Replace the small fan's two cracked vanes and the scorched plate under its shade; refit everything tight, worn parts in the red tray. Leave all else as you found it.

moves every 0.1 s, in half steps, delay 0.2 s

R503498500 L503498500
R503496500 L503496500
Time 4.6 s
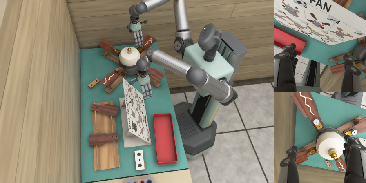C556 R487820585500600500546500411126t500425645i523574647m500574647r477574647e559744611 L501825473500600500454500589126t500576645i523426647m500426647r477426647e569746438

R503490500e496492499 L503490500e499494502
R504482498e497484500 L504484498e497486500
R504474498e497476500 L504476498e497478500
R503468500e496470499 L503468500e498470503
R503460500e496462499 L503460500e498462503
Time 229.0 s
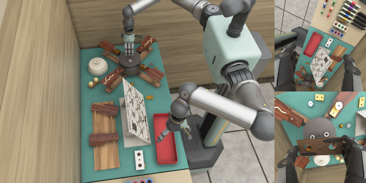C556 R478825562500600500502500400119t500430646i523567647m500567647r477567647e539730596 L536766369500600500412500453126t500576645i523426647m500426647r477426647e603688340

R541496406501438498500e473468473
R546502395501430498500e465482463
R545508392498428499500e461494455
R547514391498426499500
R547520393500426500500
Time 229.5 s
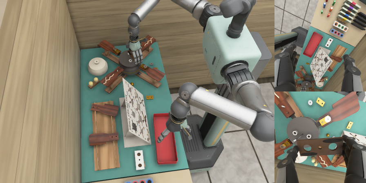C556 R487824540500600500551500414119t500430646i523567647m500567647r477567647e534724591 L536766368500600500412500453126t500576645i523426647m500426647r477426647e603688340

R548528392500426500500
R547534391498426499500
R545540392498428499500
R545546392500428500500
R544550394500428500500
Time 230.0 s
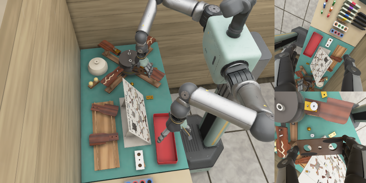C556 R501833507500600500597500474119t500430646i523567647m500567647r477567647e520728570 L536766368500600500412500453126t500576645i523426647m500426647r477426647e603688340

R547552393500428500500
R547552393500426500500
R545550392498426499500
R545550392498426499500e492528381
R547552393500426500500e502526371
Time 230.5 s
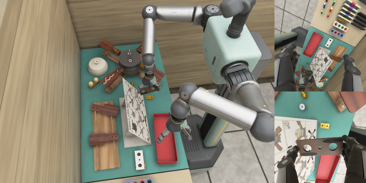C556 R512846480500600501594499535119t500430646i523567647m500567647r477567647e512735547 L536766368500600500412500453126t500576645i523426647m500426647r477426647e603688340

R544548394500428500500
R544546394500428500500
R545542392499426502500
R543536396499428502500e540540396
R542530404498434499500e544556418
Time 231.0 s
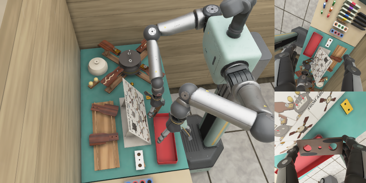C556 R525860450501600501550499587119t500430646i523567647m500567647r477567647e514743513 L536766368500600500412500453126t500576645i523426647m500426647r477426647e603688340

R536522420498444499500e543556437
R525514444499460502500e535540454
R518510464499474502500e525526469
R509504484499486502500e514514481
Rm500488503
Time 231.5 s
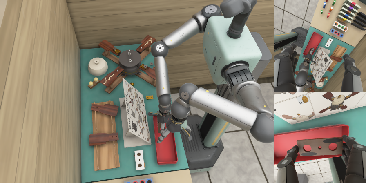C556 R534866429500600500501500600119t500430646i523567647m500567647r477567647e525755492 L536766368500600500412500453126t500576645i523426647m500426647r477426647e603688340

R502498501
hold
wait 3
R501498506
hold
R501498506
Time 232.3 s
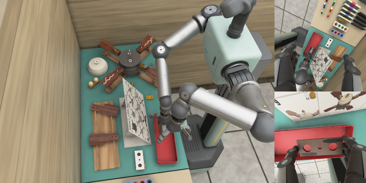C556 R535867427500600500497500600119t500430646i523567647m500567647r477567647e527756490 L536766368500600501412500453126t500576645i523426647m500426647r477426647e603688340

hold
hold
R511514505498490503500e505518504
R517532507497482508500e509536511
R515542506496484509500e513546512
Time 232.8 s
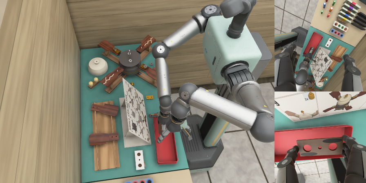C556 R535868428499600499495501600119t500430646i523567647m500567647r477567647e527757491 L536766368500600501412500453126t500576645i523426647m500426647r477426647e603688340

R510540503496490505500e515544511
R505536504498496503500e515534503
R502532504e516532502
R503526502e516530502
R502520501e513524502
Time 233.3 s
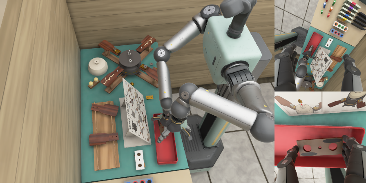C556 R537878429495600497486502599119t500430646i523567647m500567647r477567647e529766493 L536766368500600501412500453126t500576645i523426647m500426647r477426647e603688340

hold
hold
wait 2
R502500501
R502504501
R503504502
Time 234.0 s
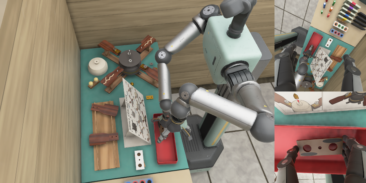C556 R537882428494600497487503599119t500430646i523567647m500567647r477567647e532771494 L536766368500600501412500453126t500576645i523426647m500426647r477426647e603688340

R502504504
R502504504
R500504503
R502504501
R503504502
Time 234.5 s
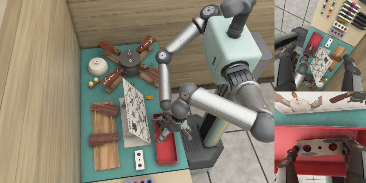C556 R537883428494600497487503599119t500430646i523567647m500567647r477567647e532772494 L536766368500600501412500453126t500576645i523426647m500426647r477426647e603688340

R503504502
R500502503
R500498503
hold
hold
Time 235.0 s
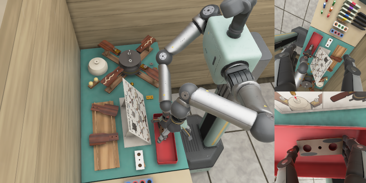C556 R537884428495600497487502599119t500430646i523567647m500567647r477567647e533772493 L536766368500600501412500453126t500576645i523426647m500426647r477426647e603688340

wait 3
Rt500515503i500493502m500491502r500492502
Rt500505502i500497501m500496501r500497501
Rt500499500i500501500m500501500r500501500
hold
Ri500501500m500501500r500501500
R502496501t500500501i500501500m500501500r500501500
Rt500498500i500503500m500503500r500503500
Rt500496500i500504500m500504500r500504500
Rt500497500i500504500m500504500
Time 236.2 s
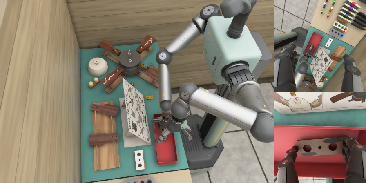C556 R537884428494600497487503599124t500428645i523569647m500569647r477569647e533772493 L536766368500600501412500453126t500576645i523426647m500426647r477426647e603688340

hold
Rr500501500
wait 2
R502490504
R502478504
R500460503
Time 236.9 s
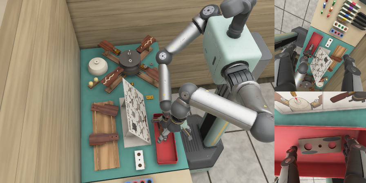C556 R537883428494600497487503599126t500424645i523574647m500574647r477574647e532772493 L536766368500600501412500453126t500576645i523426647m500426647r477426647e603688340

R500442503
R502426504
R500414510500504500500t500502500i500499500m500498500r500498500
R497408528501510498500t500505500i500495500m500495500r500495500
R492408546501518498500t500508500i500492500m500492500r500492500e460444538
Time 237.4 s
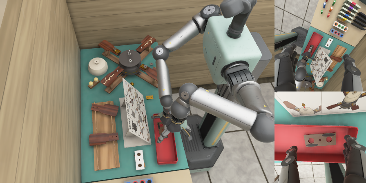C556 R537867429494600496488503599126t500425645i523573647m500573647r477574647e526764497 L536766368500600501412500453126t500576645i523426647m500426647r477426647e603688340

R485416573500530500500t500510500i500490500m500490500r500490500e452418549
R481428595501538498500t500509499i500490499m500490499r500490499e452400559
R478448610501542498500t500508499i500490499m500490499r500490499e461420578
R478466617501546498500t500507499i500490500m500490500r500490500e471440588
R478482620501548498500t500506499i500490500m500489500r500489500e480466599
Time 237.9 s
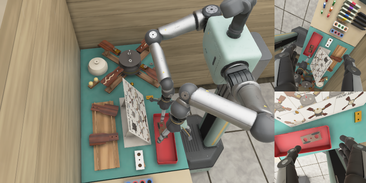C556 R533847446494600498512503599105t500437646i523560647m500560647r477560647e516747508 L536766368500600501412500453126t500576645i523426647m500426647r477426647e603688340

R478492617500548497500t500507499i500489500m500489500r500489500e491488609
R475500620500548497500t500508500i500488500m500488500r500488500e499498618
R478500617500548497500t500509500i500495500m500495500r500495500e507492613
R478498617501548498500t500509500i500495500m500495500r500495500e515492612
R478498617501548498500t500510500i500496500m500497500r500496500
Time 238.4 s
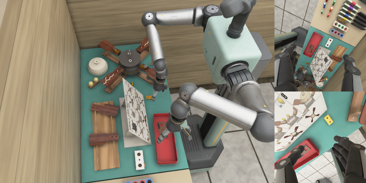C556 R525844481496600501558502582078t500447645i523543647m500543646r477543646e512738543 L536766368500600501412500453126t500576645i523426647m500426647r477426647e603688340

R478500617500548497500t500502500i500499500m500499500r500499500
R478500617500546497500t500503500i500497500m500496500r500497500
R479500615501546498500t500499500i500499500m500499500r500499500
R479500615500548500500t500503500m500499500
R478498617500548500500t500505500
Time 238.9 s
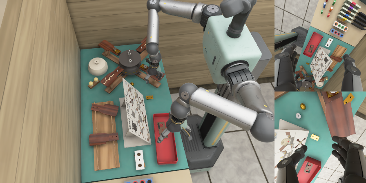C556 R518845512499600502587500548068t500454645i523540647m500539646r477540646e522737575 L536766368500600501412500453126t500576645i523426647m500426647r477426647e603688340

R478498617498548499500t500507500i500496500m500496500r500496500
R477500614498546499500t500501500i500499500m500500501r500499500
R474500615500546500500t500501500m500500501
R475498613500546500500i500501500m500502500r500501500
R477500614500548500500t500501500r500501500
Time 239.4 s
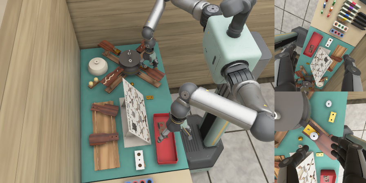C556 R511845544501600501600499506063t500458645i523538647m500539647r477538646e542735598 L536766369500600501412500453126t500576645i523426647m500426647r477426647e603688340

R478504612498548499500
R476506616498548499500
R476510616500548500500
R478512610500544500500e519498511
R482512598500540500500
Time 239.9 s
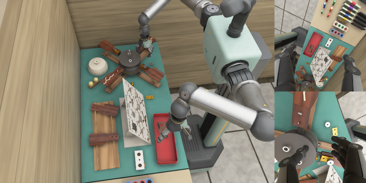C556 R503846575502600500592498462063t500459645i523539647m500540647r477539646e556735608 L536766369500600500412500453126t500576645i523426647m500426647r477426647e603688340

R483510574502532501500
R493508551502522501500
R495504531499512502500
R499500514500506500500
hold
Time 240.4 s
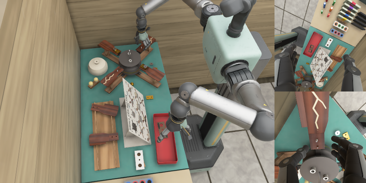C556 R499849594502600498579498439063t500459645i523539647m500540647r477539646e558735610 L536766369500600500412500453126t500576645i523426647m500426647r477426647e603688340

R501498498
hold
hold
hold
R502498497
hold
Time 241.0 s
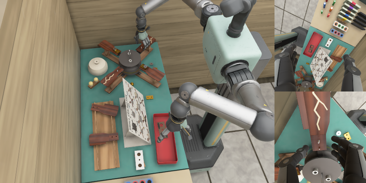C556 R499849595502600499579498438063t500459645i523539647m500540647r477539646e558736609 L536766369500600500412500453126t500576645i523426647m500426647r477426647e603688340

R502498497
hold
hold
hold
R499512502
R495528506
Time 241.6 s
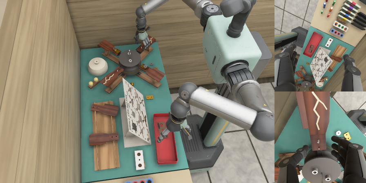C556 R499849594502600499579498438063t500459645i523539647m500540647r477539646e558736609 L536766369500600500412500453126t500576645i523426647m500426647r477426647e603688340

R498536506
R500534500
R503526500
R503516500
R503506500500500503500
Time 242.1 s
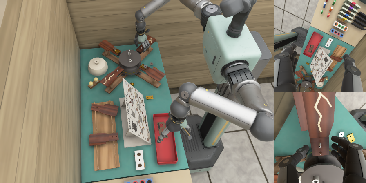C556 R498857595502600499579498438063t500459645i523539647m500540647r477539646e555738607 L536766369500600500412500453126t500576645i523426647m500426647r477426647e603688340

hold
hold
hold
Rt500502500i500498500m500498500r500498500
R501500498t500505500i500495500m500495500r500495500
Rt500508500i500491500m500491500r500491500
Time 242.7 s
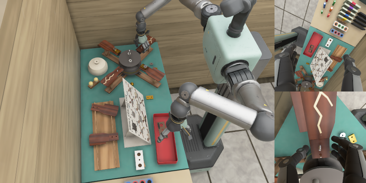C556 R498859595501600499579499438063t500459645i523539647m500540647r477539646e554739607 L536766369500600500412500453126t500576645i523426647m500426647r477426647e603688340

Ri500495500m500495500r500495500
Rt500505500i500495500m500495500r500495500
Rt500501500i500499500m500499500r500499500
Rt500506498i500496499m500497499r500497499
Rt500513497i500494499m500494499r500494499
Rt500517496i500492498m500492498r500492498
R503494500r500492499
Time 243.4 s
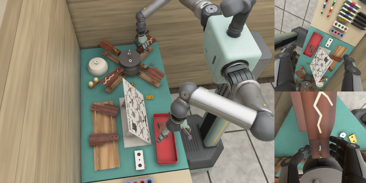C556 R498859595501600499579499438050t500464645i523532647m500533647r477533646e554739607 L536766369500600500412500453126t500576645i523426647m500426647r477426647e603688340

R503490500i500491499m500492499r500491499
R503486500
R503486500
R501482498
R501480498
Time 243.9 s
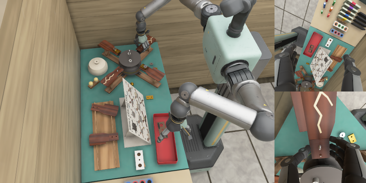C556 R499857595501600499579499438049t500465645i523532647m500532647r477532647e555739608 L536766369500600500412500453126t500576645i523426647m500426647r477426647e603688340

R501478498
R503478500
R503478500
R504476495
R506466477500498500500
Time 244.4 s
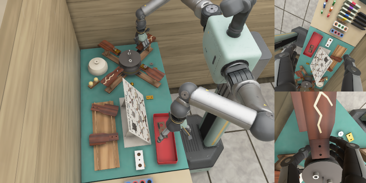C556 R498852595501600499579499438049t500465645i523532647m500532647r477532647e557737609 L536766369500600500412500453126t500576645i523426647m500426647r477426647e603688340

R512460459
R520468435
R526480413e485492494
R532490395501498498500
R531494385500496500500
